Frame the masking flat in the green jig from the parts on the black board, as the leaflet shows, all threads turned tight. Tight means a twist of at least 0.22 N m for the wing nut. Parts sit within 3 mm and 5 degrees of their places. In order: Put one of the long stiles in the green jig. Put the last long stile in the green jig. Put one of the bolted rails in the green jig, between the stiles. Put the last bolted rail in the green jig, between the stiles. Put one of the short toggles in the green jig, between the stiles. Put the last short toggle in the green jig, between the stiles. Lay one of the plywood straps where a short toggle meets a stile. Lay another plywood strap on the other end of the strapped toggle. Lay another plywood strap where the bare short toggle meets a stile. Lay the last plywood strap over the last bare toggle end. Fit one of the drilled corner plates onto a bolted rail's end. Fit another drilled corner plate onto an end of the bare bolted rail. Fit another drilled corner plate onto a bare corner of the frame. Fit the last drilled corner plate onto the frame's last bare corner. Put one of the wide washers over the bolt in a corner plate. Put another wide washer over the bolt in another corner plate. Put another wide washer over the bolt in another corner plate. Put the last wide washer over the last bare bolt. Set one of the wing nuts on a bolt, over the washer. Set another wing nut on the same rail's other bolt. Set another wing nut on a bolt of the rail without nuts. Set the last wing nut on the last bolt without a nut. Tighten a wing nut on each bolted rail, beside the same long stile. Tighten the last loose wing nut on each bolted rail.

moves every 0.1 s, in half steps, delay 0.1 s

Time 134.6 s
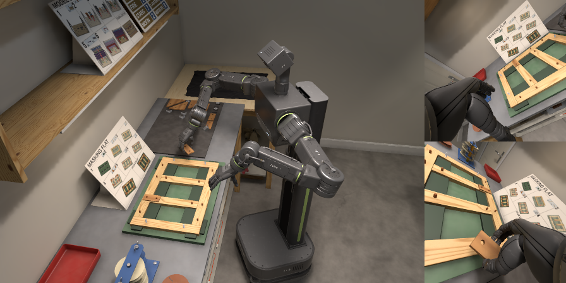C537 R456782611500600501420501441033t513515604i520561605m505561605r491535547l482535543e495720698 L504738498500600500600500498081t513510603i518411604m503410605r489410602l476412586e596712473

R526498361498464500500e441502389
R528498360498464502500
R530498360498464502500
R530498360498464500500
R530498360498464500500
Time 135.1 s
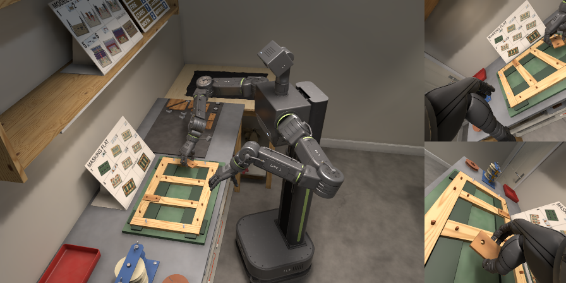C537 R461782582500600501437500422033t513515604i520561605m505561605r491536547l482535543e483721676 L504739498500600500600500498081t513510603i518411604m503410605r489410602l476412586e596713473

R530498360498464500500e479498375
R530498360498464500500
R528498362498464500500
R528498362498464500500
R528498362498464502500
